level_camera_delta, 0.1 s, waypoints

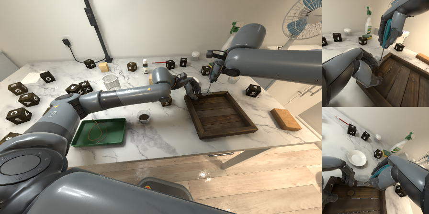R 257 309 445, 1 100 -1, 24 1 97, 1, tips 25 36 122, 25 62 126, 6 46 119, -14 43 56. L 184 376 408, 66 69 -29, -43 3 -90, 34, tips 17 -22 124, 26 -72 125, 6 -72 124, -15 -73 121. Base. Head 13 50. Camera 441, 0 76 65, 100 0 0

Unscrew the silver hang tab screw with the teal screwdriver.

R504507501499448501499t497515495i498483494m500501501r500500500 L500511501497500501501t500501500i500500500r500497501 B500500500 E498500
